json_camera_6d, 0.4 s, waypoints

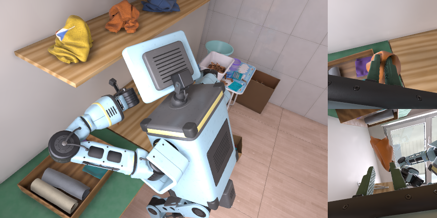R -130 -91 1364, -60 57 -56, 80 48 -37, 32. L -274 -34 1090, -63 5 78, 76 -19 62, 11. Base. Camera 1149, 10 -71 -69
{"right": {"position": [-0.130, -0.091, 1.364], "rotation": [-0.057, 0.663, 0.747, 0.797, 0.480, -0.366], "gripper": 0.032}, "left": {"position": [-0.274, -0.034, 1.090], "rotation": [-0.183, -0.980, -0.081, 0.757, -0.193, 0.624], "gripper": 0.011}, "base": [0.000, 0.000, 0.000]}

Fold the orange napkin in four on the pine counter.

{"right": {"position": [-0.129, -0.091, 1.364], "rotation": [-0.057, 0.663, 0.746, 0.797, 0.480, -0.366], "gripper": 0.032}, "left": {"position": [-0.274, -0.034, 1.090], "rotation": [-0.183, -0.980, -0.080, 0.757, -0.193, 0.624], "gripper": 0.006}, "base": [0.000, -0.070, 0.000]}
